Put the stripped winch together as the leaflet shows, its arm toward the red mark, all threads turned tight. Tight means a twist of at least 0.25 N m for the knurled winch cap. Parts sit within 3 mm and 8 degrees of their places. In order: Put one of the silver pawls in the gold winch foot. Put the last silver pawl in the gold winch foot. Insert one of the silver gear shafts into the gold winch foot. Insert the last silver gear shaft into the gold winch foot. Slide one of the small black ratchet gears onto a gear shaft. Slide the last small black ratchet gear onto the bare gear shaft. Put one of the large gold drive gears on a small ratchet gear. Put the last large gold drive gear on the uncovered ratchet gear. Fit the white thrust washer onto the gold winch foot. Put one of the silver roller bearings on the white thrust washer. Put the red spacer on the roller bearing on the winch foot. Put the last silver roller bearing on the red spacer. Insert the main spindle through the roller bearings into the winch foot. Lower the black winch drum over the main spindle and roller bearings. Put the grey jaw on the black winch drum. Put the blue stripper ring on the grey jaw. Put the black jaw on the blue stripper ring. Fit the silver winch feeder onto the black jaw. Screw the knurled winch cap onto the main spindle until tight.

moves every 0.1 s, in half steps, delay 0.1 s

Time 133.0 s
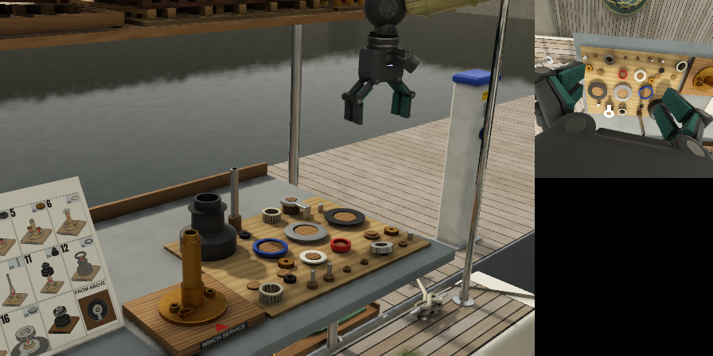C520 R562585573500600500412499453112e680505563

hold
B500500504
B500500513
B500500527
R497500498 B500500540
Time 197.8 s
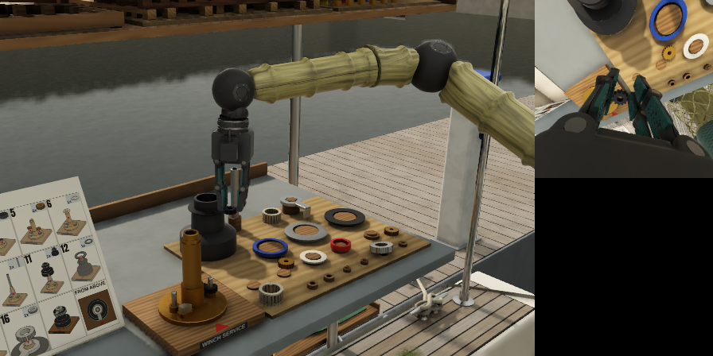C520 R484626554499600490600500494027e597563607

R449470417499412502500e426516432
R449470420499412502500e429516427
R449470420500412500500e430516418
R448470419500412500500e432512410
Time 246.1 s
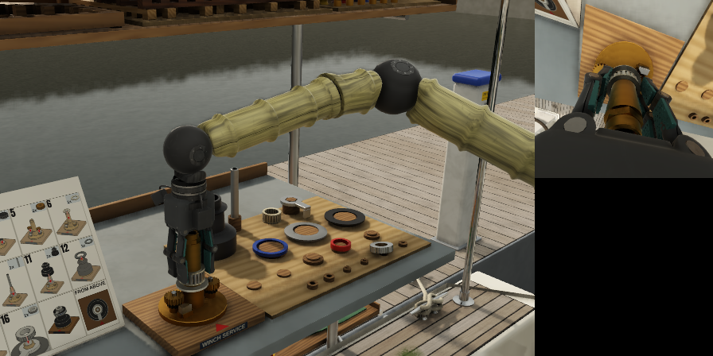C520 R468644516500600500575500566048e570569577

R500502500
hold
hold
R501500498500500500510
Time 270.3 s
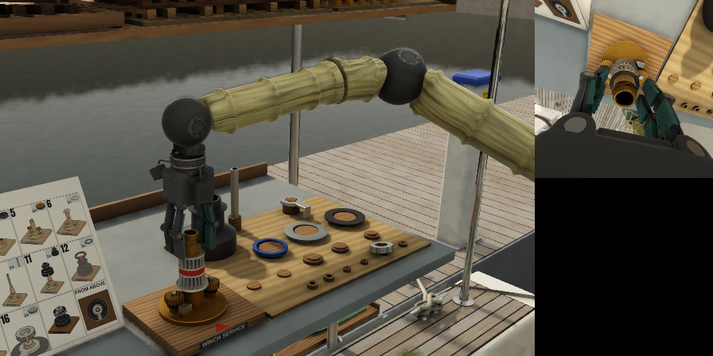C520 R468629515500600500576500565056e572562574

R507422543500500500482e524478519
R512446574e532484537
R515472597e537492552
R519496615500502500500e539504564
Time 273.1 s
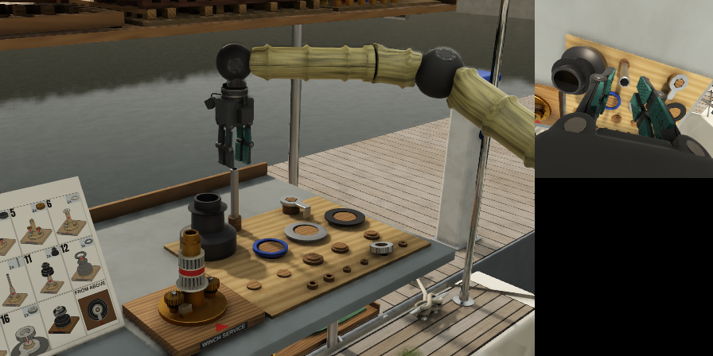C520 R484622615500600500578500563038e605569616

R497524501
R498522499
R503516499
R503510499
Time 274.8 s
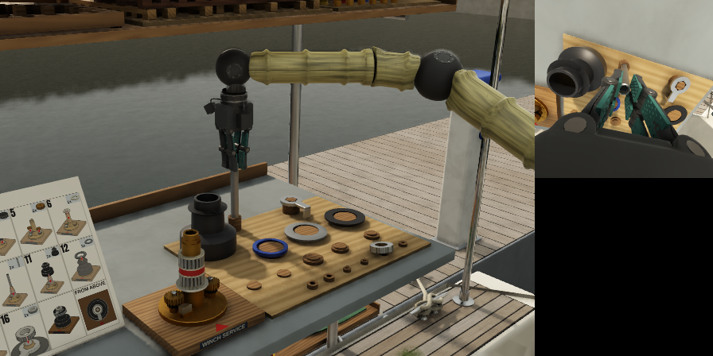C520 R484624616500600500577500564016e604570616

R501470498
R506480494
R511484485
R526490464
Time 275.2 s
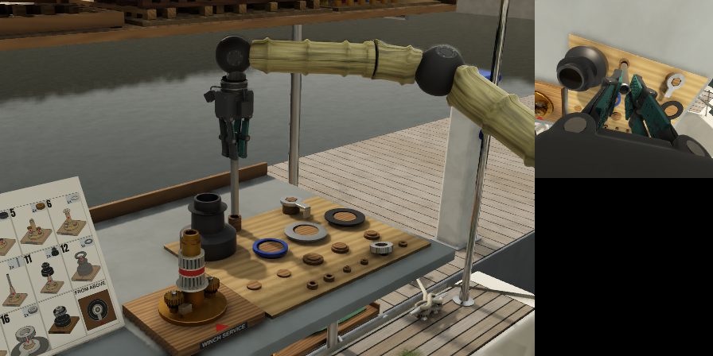C520 R484617615500600500577500564016e605567615

R541492441e536486518
R560494417e547482523
R571494398e551476520
R573492387e546472513
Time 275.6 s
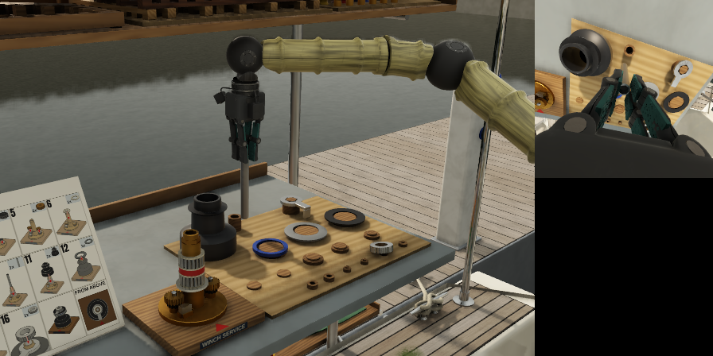C520 R493616603499600500577500564016e612564618

R565484385e533470503
R542472381e507466483
R516458377498498499500e482462467
R483444382e457462447
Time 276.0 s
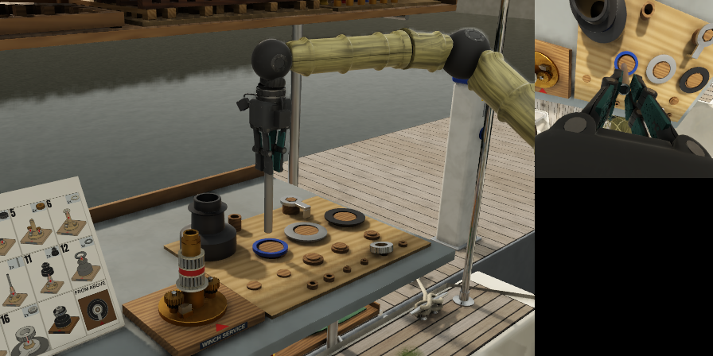C520 R506614579499600500577501564016e619557619

R458432390e440462433
R443426400e430464422
R436426407e430468418
R433426408e428472412
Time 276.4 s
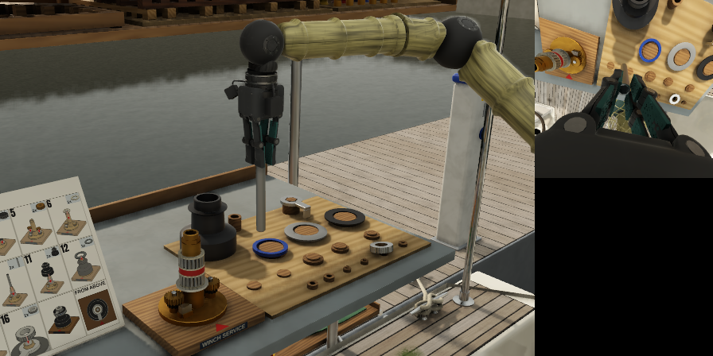C520 R498600556500600500576500564016e608549605

R432428410e431474407
R433428408e431478400
R435428409502498501500e434484395
R437430413
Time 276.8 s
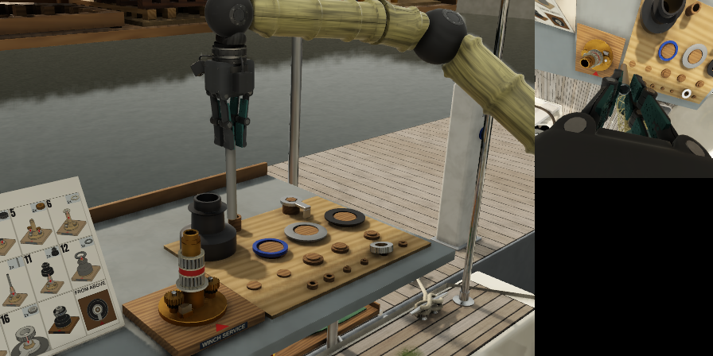C520 R484585536500600499576500564016e592544585

R442440420
R454464436
R465492452
R478520474
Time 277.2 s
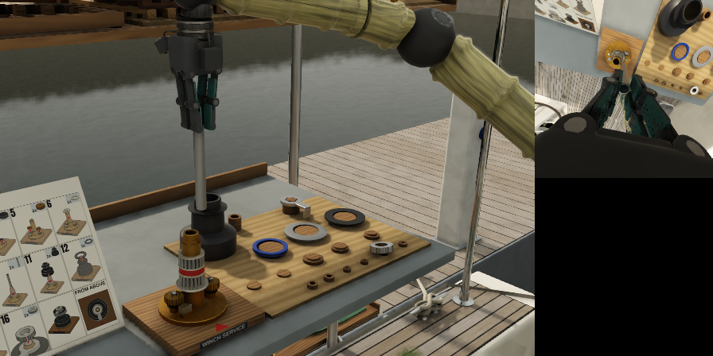C520 R471573519500600500576500565016e580542562

R489536487e488518505
R498534496
R500522500
hold
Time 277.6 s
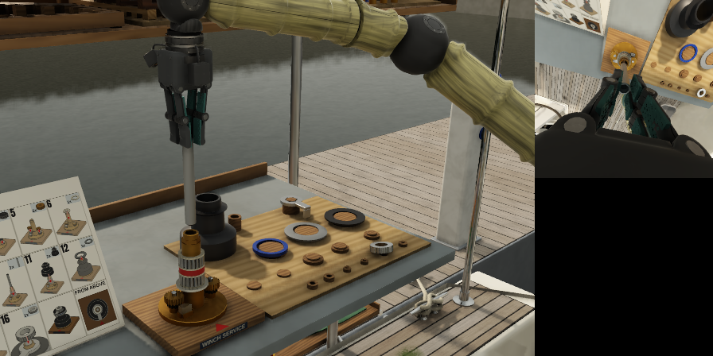C520 R468579515500600500576500565016e577545561

R503500499
hold
hold
hold
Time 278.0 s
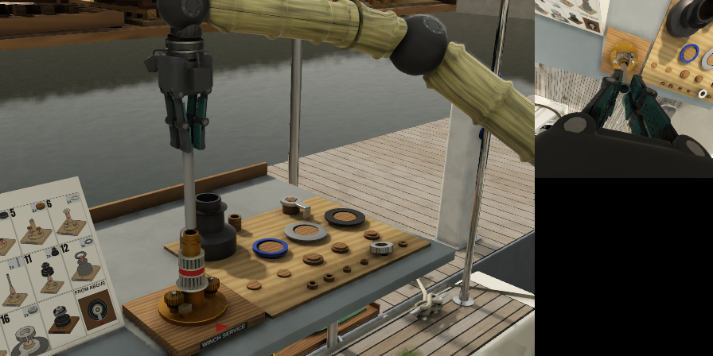C520 R468581515500600500576500565016e577545561

hold
R503504499
R504514500501500503500
R502518501
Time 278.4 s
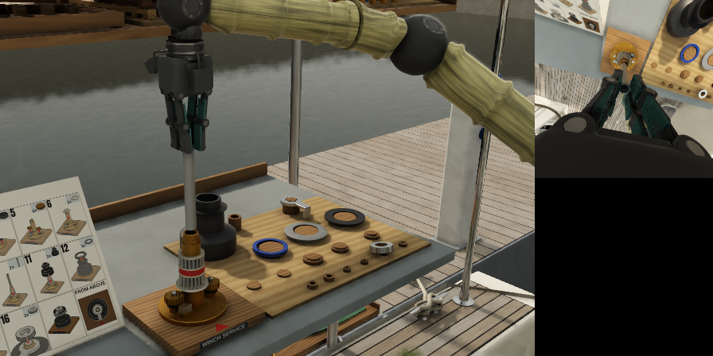C520 R468582515499600500576500565016e577545562

R502520501502500501500
R501536498
R499554497
R500564500e494524522
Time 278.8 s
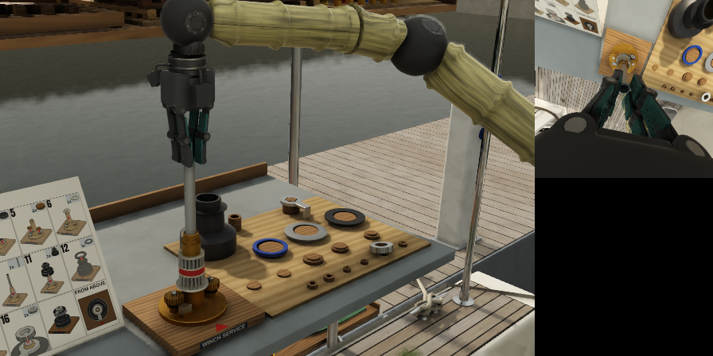C520 R468589515498600501576500565016e578546564

R500566500e493528524
R500564500
R501564498
R501564498
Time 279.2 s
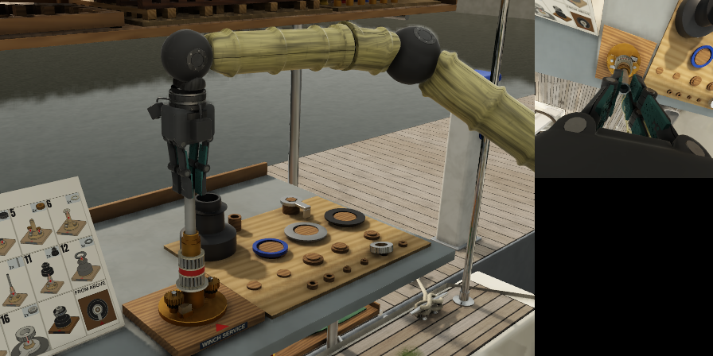C520 R468604515499600501576500565016e576551569

R502562501e493526517
R500556500
R501546498
R501528498
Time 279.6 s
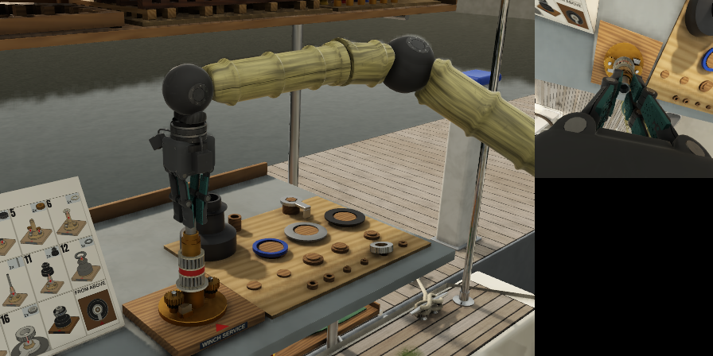C520 R468618515499600501576500565016e575556572

R503516499
hold
R500500500
hold
hold
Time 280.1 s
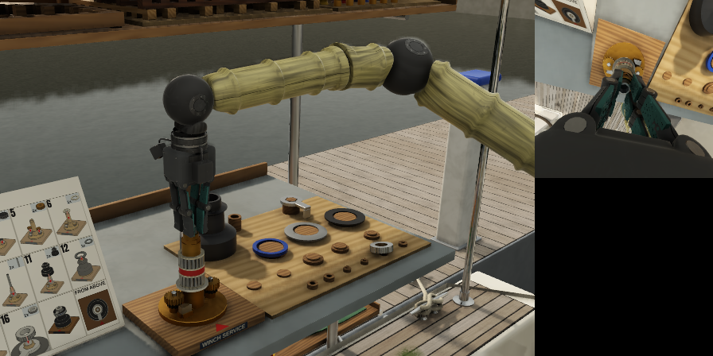C520 R468621515499600501576500565016e574558572

R500502500500500500514
hold
hold
hold
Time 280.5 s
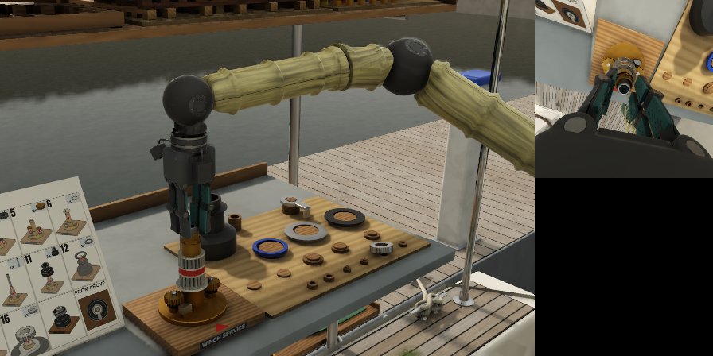C520 R468621515499600501576500565030e574558572

hold
hold
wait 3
R501486498
R502472501
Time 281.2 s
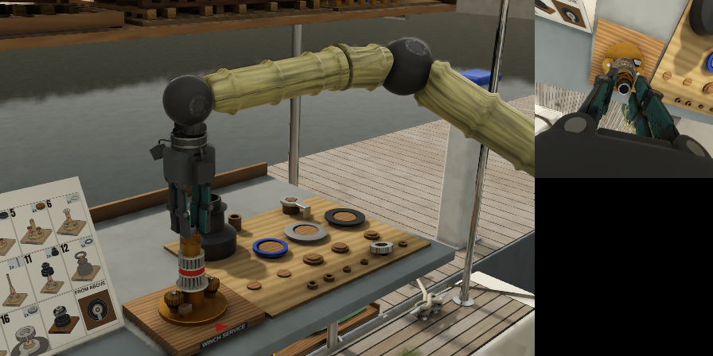C520 R468621515499600501576500565030e574558572

R502464513
R501470531500500500540
R501488563500500500540e515506534
R502506589498500499540e520516553
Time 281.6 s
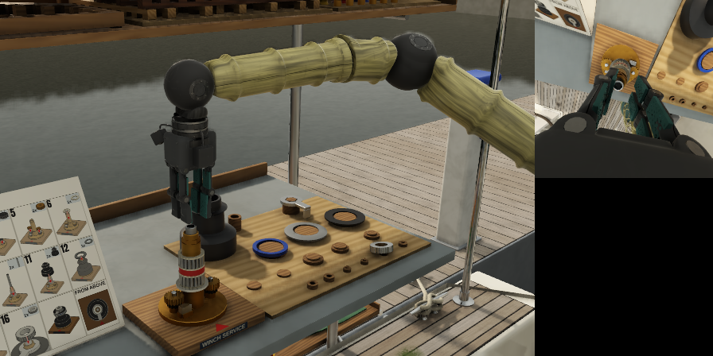C520 R468615520499600501576500565035e576555573

R500518611498500499538e525520561
R502522624e527522562
R504524629e529524561
R503522631e528524556
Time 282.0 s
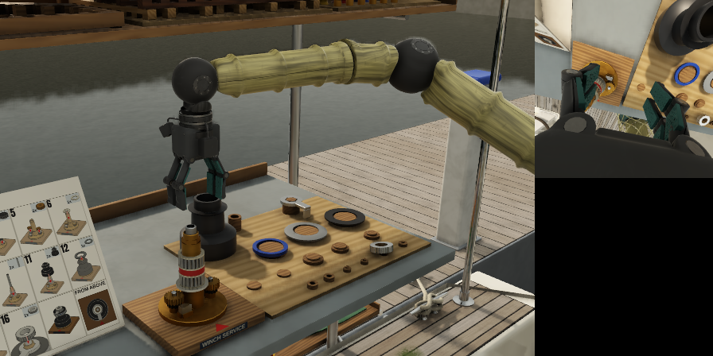C520 R469619545499600501576500565082e581559585

R503522631500500500500e525524552
R504522629e523526548
R502520619e518526541
R502520603501500498500
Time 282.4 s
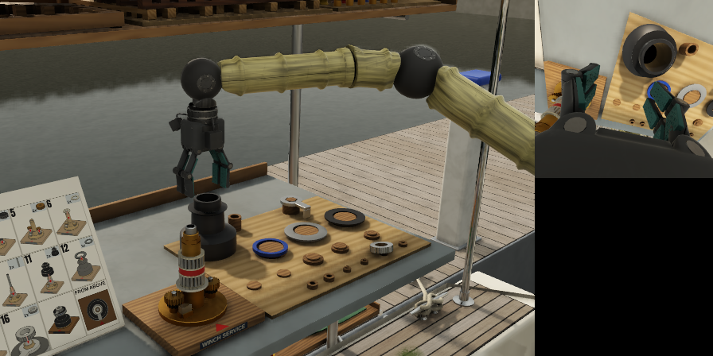C520 R469624573499600500576501565082e587565597

R501520577
R501522547500500500500
R500522523
R500518507
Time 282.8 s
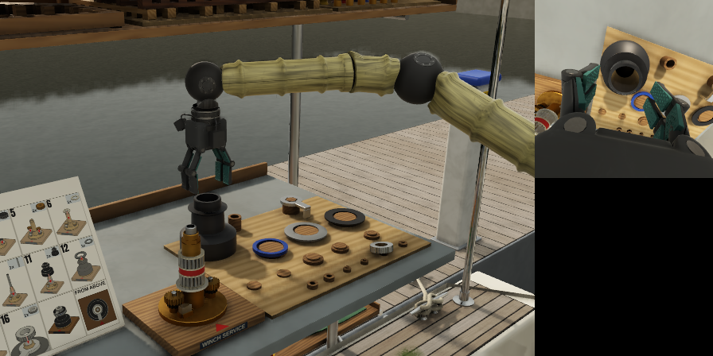C520 R470628588500600499576501565082e589569602

hold
R499502497
hold
hold
R499510495
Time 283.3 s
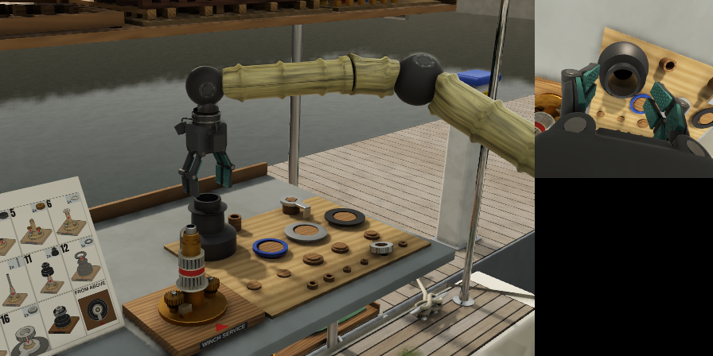C520 R470630589500600500576500565082e589570603

R500522493
R500530496
R500530500e496518507
R500526500
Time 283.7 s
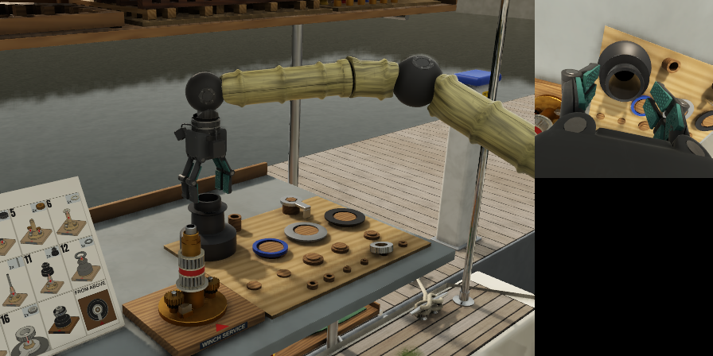C520 R469634588500600500576500565082e589571603

R500520500
hold
hold
R500500500500500500472
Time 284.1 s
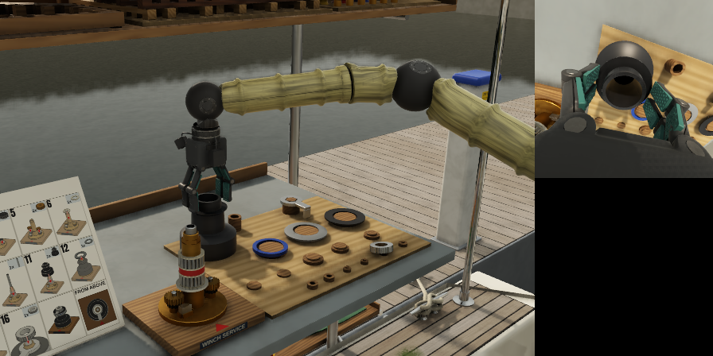C520 R469639588500600500576500565082e588574604

hold
R500500500
hold
hold
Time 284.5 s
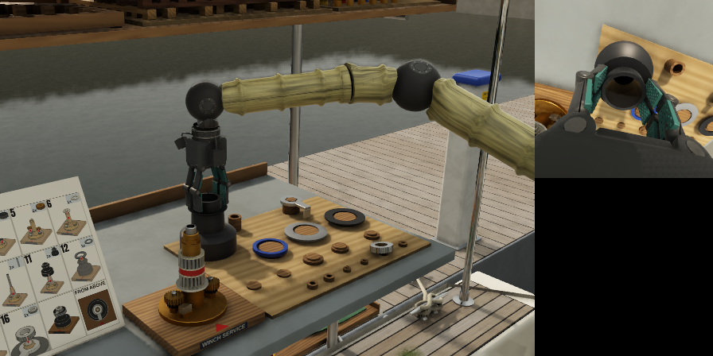C520 R469639588500600500576500565062e588574604

hold
R501486498
R502472497
R507456483
R515446462
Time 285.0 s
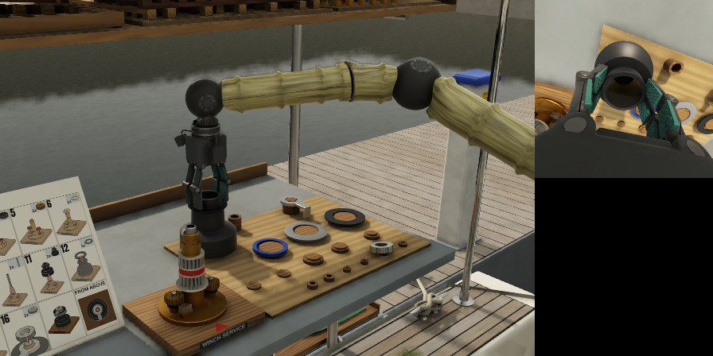C520 R470636588500600500576500565062e589573604

R526430436e515462495
R534418418
R540412408
R541410401
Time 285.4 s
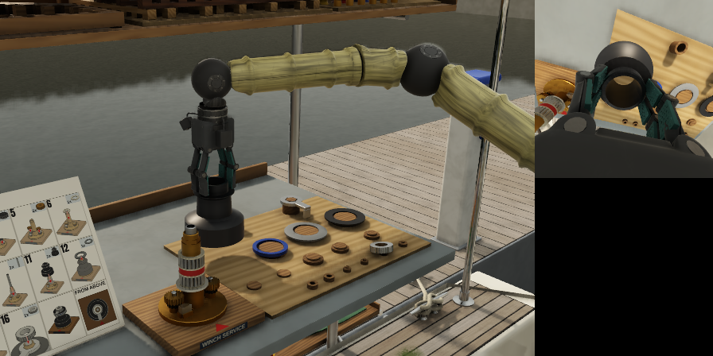C520 R475622574500600500576500565062e592565603

R540408399e515446474
R540410399e512450472
R542412400e511448469
R541410401e509448464
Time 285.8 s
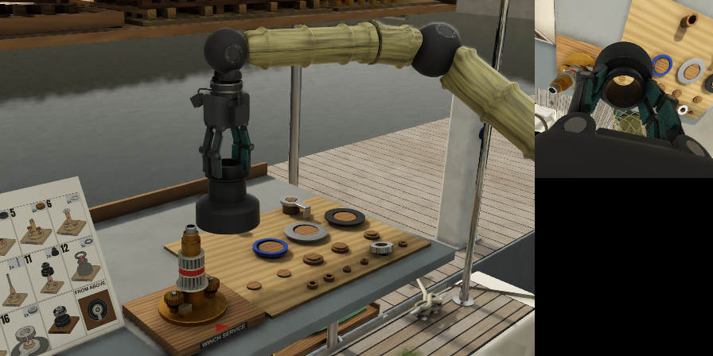C520 R484604552500600500576500565062e595553597

R531414400
R514424404
R480444412
R447462420e444496421
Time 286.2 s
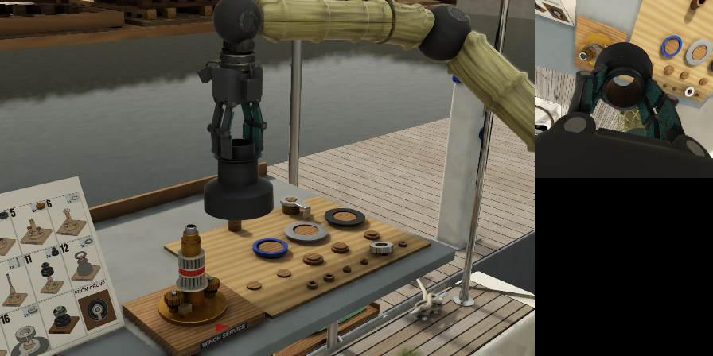C520 R489587532500600500576500565062e596542588

R422482431e427516414
R414496445
R433502461
R457508475
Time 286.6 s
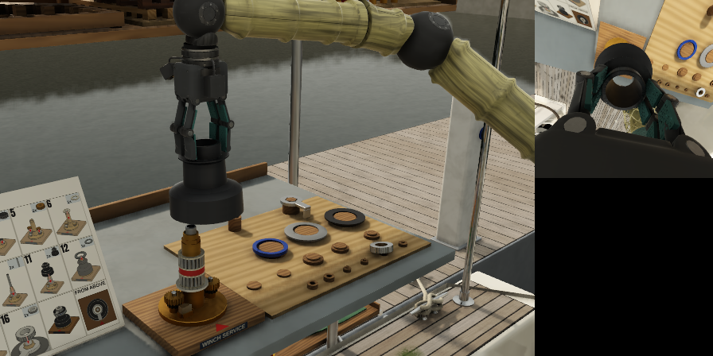C520 R472585518501600500576500565062e582544570

R479512488
R493512496
R499506497
hold
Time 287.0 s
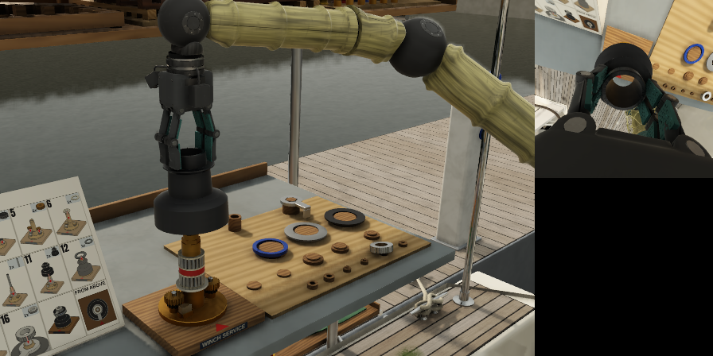C520 R468588515500600500576500565062e577547564

hold
R502494501
R502494504
hold
R503500499502500501500
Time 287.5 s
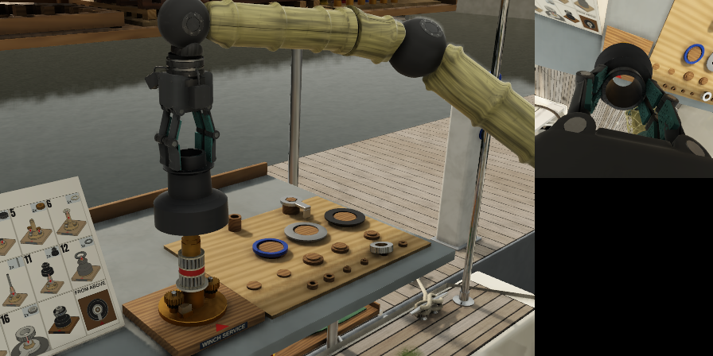C520 R468588516500600500576500565062e577547564

R503510499506500506500
R503522499508500507500
R503534499e500508516
R502542501
